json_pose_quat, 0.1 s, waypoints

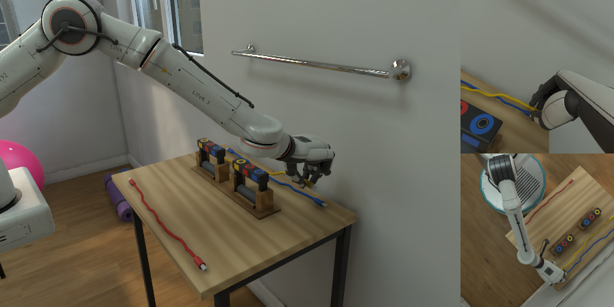R 792 -325 99, 32 13 -94, 95 -7 32, 8, tips 21 51 176, 34 79 178, 8 81 178, -14 61 79, -31 59 72. Base. Camera 113 -888 550, 55 74 -39, 79 -61 -4
{"arm": {"position": [0.792, -0.325, 0.099], "rotation": [0.067, 0.712, 0.679, 0.163], "gripper": 0.008, "thumb": [0.021, 0.051, 0.176], "index": [0.034, 0.079, 0.178], "middle": [0.008, 0.081, 0.178], "ring": [-0.014, 0.061, 0.079], "little": [-0.031, 0.059, 0.072]}, "base": [0.000, 0.000, 0.000]}

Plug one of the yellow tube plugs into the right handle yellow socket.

{"arm": {"position": [0.783, -0.321, 0.122], "rotation": [0.111, 0.701, 0.650, 0.272], "gripper": 0.000, "thumb": [0.025, 0.083, 0.163], "index": [0.030, 0.064, 0.172], "middle": [0.007, 0.065, 0.170], "ring": [-0.014, 0.062, 0.079]}}
